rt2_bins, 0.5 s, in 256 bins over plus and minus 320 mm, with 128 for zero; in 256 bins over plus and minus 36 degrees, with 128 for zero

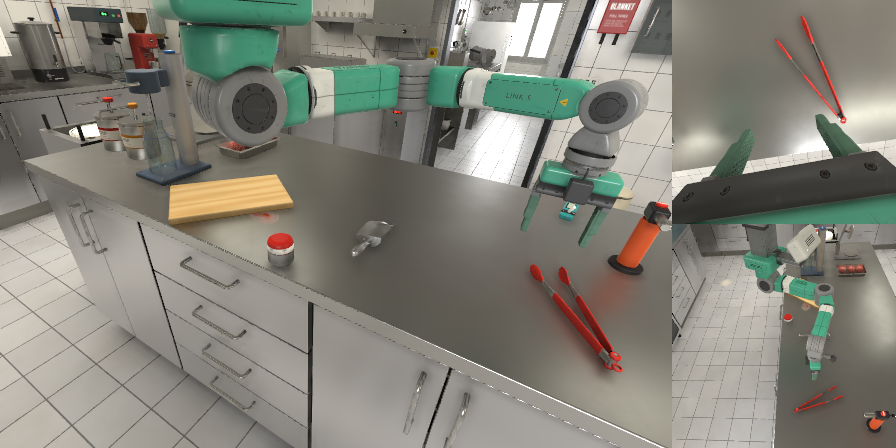R 460 -329 184, -1 1 -100, 50 -87 -1, 85. Base. Camera -166 -552 493, 47 72 -51, 85 -53 4

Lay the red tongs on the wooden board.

0 151 101 97 128 127 193 58 128 128 128
